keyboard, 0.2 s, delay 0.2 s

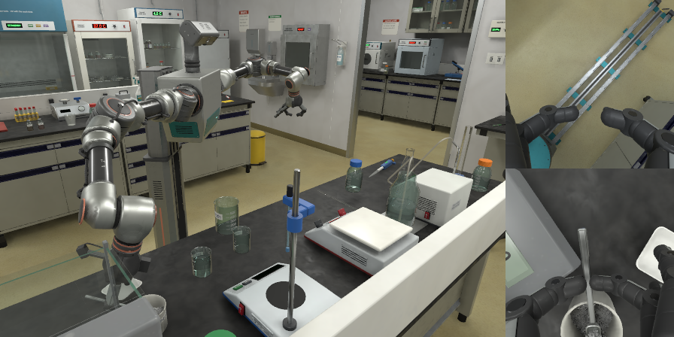R -324 569 612, -34 94 -5, -15 -1 99, 2, tips 0 -12 129, 23 78 145, 0 7 130, -23 79 145. L 235 436 1911, 10 88 46, 98 0 -21, 22, tips 0 21 129, 23 -98 133, 0 -19 131, -23 -103 129. Base. Camera 653, 0 37 93, 100 0 0

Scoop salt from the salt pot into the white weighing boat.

R> a6 f6 s1 i2 l8 x2 L> x1
